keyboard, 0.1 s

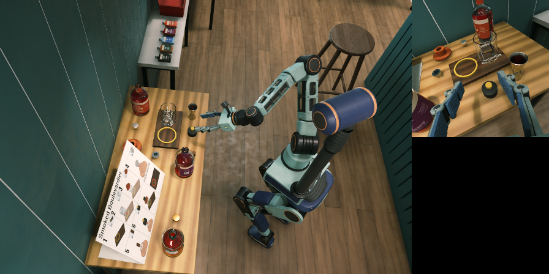R 83 1341 950, -77 59 25, 30 -2 95, 72. Base. Camera 2330, 6 84 54, 100 -7 0

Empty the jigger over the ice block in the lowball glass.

> a1 f6 w22 e2
